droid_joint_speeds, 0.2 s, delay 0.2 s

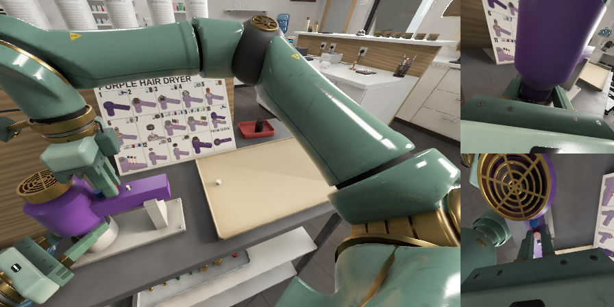R joints 129 15 -99 90 -99 106 -30, 501 -25 160, -1 0 -100, 93 -36 -1, 15. L joints 42 41 -42 115 102 -29 145, 532 43 66, 40 -91 -8, -92 -40 0, 53. Torso joints 205. Base. Head -42 39. Camera 191 -57 409, 58 -52 -62, -67 -75 0

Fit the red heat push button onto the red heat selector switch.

[0.06, -0.01, 0.01, -0.06, 0.03, 0.06, -0.07, 0.93, 0.00, 0.00, 0.00, 0.00, 0.00, 0.00, 0.00, 0.60, 0.000, 0.000, 0.000, 0.00, 0.00, 0.00]
